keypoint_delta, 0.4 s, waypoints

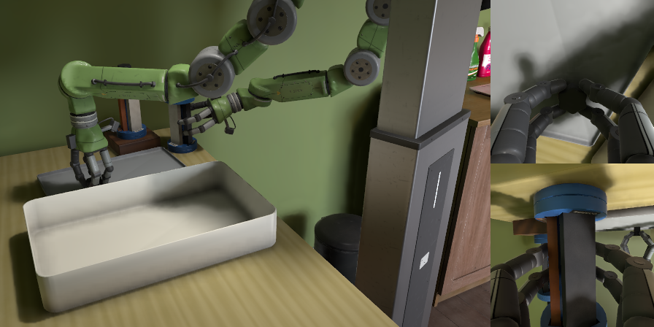R -188 500 1362, -92 31 -22, 23 0 -97, 46, tips 19 -32 146, 18 30 146, -18 32 146, -18 -31 146. L -374 541 1064, 1 100 0, 76 0 -65, 15, tips 19 16 145, 18 -15 145, -18 -15 145, -18 16 146. Base. Camera 580, 0 42 91, 100 0 0

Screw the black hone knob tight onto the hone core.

R500499500504500486497501514t500520494i500469489m500469491r500530490 L507443512489501509510500489t499490496i500516493m500516493r500484493 B500500500
